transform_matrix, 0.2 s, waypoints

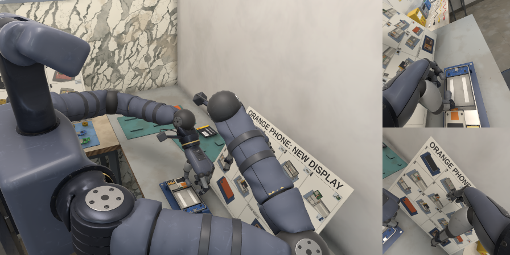R 476 -181 237, 0 0 -100, 100 0 0, 96, tips 15 -12 123, 21 106 124, 4 106 125, -13 107 122, -28 104 102. L 418 -51 55, -20 -3 -98, -7 100 -2, 15, tips 17 -26 107, 17 -68 107, 6 -43 74, -10 -39 65, -22 -40 59. Base. Camera -48 -591 749, 54 65 -54, 78 -63 2
right matrix: 0.000 1.000 -0.001 0.476 1.000 0.000 0.001 -0.181 0.001 -0.001 -1.000 0.237; gripper: 0.096; thumb: 0.015 -0.012 0.123; index: 0.021 0.106 0.124; middle: 0.004 0.106 0.125; ring: -0.013 0.107 0.122; little: -0.028 0.104 0.102
left matrix: -0.977 -0.066 -0.204 0.418 -0.061 0.998 -0.033 -0.051 0.206 -0.020 -0.978 0.055; gripper: 0.015; thumb: 0.017 -0.026 0.107; index: 0.017 -0.068 0.107; middle: 0.006 -0.043 0.074; ring: -0.010 -0.039 0.065; little: -0.022 -0.040 0.059
base: 0.000 0.000 0.000

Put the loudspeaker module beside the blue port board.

right matrix: 0.000 1.000 -0.001 0.476 1.000 0.000 0.000 -0.181 0.000 -0.001 -1.000 0.237
left matrix: -0.926 -0.330 -0.180 0.441 -0.320 0.944 -0.084 -0.019 0.198 -0.020 -0.980 0.054; ring: -0.010 -0.040 0.066; little: -0.021 -0.039 0.059
